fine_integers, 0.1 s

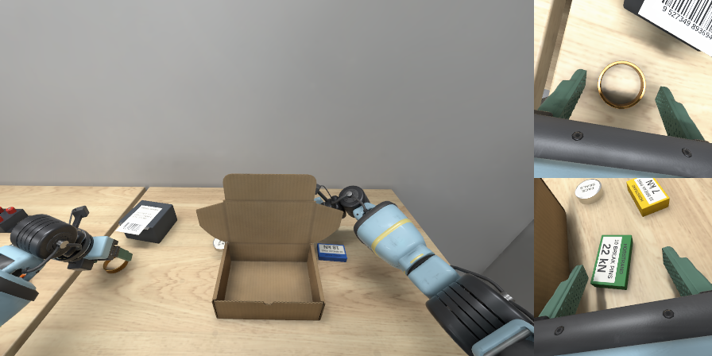R 656 -73 51, 10 82 -57, 99 -12 0, 88. L 557 431 38, 43 2 -91, 5 -100 0, 82. Base. Camera 185 0 550, 83 0 -56, 0 -100 0
65561,-7329,5099,-17527,-15542,-9226,8800,55724,43060,3751,-30584,-816,-6831,8200,0,0,0

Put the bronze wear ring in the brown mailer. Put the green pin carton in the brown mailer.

64719,-6036,3690,-16979,-15862,-9025,8800,56023,43058,2550,-30579,-813,-6847,7700,9,3,0
